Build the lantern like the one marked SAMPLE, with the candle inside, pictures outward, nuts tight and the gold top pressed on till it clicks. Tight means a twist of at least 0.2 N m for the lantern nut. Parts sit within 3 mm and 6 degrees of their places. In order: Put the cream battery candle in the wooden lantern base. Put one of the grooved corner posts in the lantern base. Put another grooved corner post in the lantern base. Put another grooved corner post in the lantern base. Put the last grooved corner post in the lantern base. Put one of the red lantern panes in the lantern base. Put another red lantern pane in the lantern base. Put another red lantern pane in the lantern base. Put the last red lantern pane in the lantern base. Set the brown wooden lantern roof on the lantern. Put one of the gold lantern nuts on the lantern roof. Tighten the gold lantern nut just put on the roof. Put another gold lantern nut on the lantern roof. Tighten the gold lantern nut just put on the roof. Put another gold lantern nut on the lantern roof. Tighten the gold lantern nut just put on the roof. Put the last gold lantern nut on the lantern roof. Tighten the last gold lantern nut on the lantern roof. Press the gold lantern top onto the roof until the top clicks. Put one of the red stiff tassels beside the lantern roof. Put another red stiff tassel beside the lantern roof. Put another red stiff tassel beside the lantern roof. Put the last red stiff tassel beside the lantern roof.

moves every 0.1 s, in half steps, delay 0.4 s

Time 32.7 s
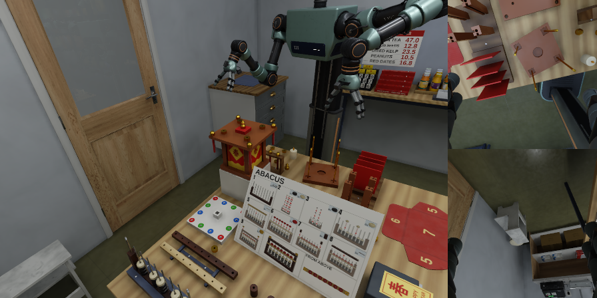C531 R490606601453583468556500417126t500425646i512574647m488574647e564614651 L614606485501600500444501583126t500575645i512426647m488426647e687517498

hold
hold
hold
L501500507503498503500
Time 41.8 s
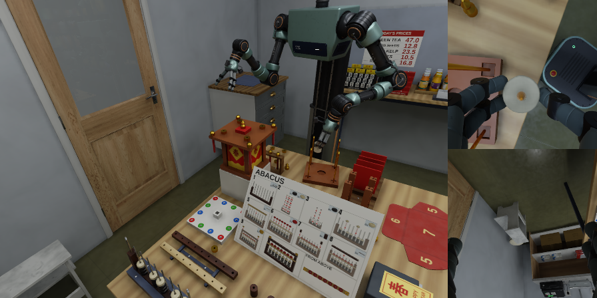C531 R492606600453582468556500417126t500425646i512574647m488574647e564614651 L612671528469595509536503593030t500524645i512477646m488477646e702604556

L492536435500504506500
L502544453500502508500
L506542475
L503528492
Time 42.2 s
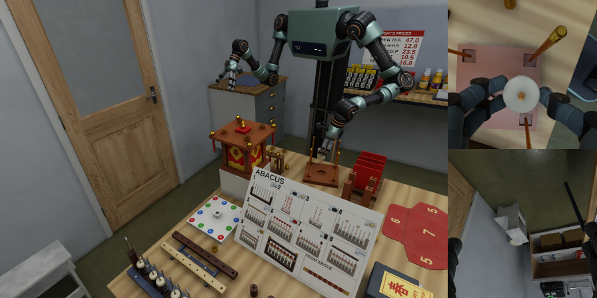C531 R491606600453583468556500417126t500425646i512574647m488574647e564614651 L608669508472595512538499593030t500524645i512477646m488477646e697601537

L501512499499500501500
L500500503
hold
hold
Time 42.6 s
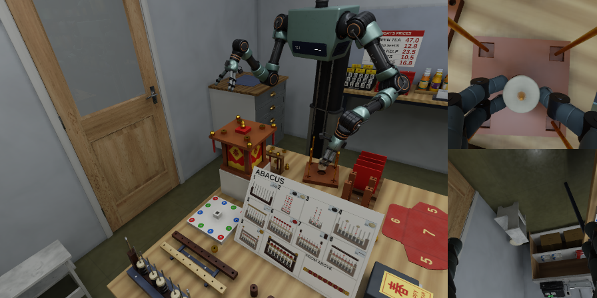C531 R492606600453582468556500417126t500425646i512574647m488574647e565614651 L608679499468594513539500592030t500524645i512477646m488477646e691604535

hold
L501508501499500499500
L501518501497500497500
L500520503
L500520503
